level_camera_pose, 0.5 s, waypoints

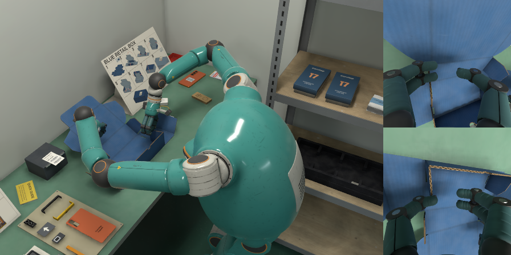R -191 1126 1346, -18 93 -31, -27 -35 -90, 32, tips 0 -25 130, 12 24 131, -12 24 130. L -406 1114 1283, -1 90 43, 55 -36 76, 32, tips 0 25 130, 12 -24 131, -12 -24 131. Base. Camera 1201, 0 63 78, 100 1 0
R452782587482593469473465410032t500500500i500500500m500500500 L399778571499590543555464576032t500500500i500500500m500500500 B500500500

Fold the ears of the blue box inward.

R453784587482593468472464411044t500488506i500501500m500501501 L411778564499590543554464576032t500501500m500499500
